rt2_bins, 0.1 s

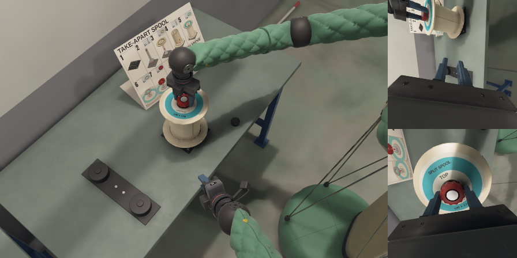R 782 227 231, 0 -1 -100, -100 -5 0, 54. L 544 478 250, 71 -43 -56, -48 29 -83, 24. Camera 326 867 1258, 29 -45 -84, -84 -54 -1

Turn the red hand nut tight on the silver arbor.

0 128 128 128 128 128 128 103 128 128 128 128 128 128 200
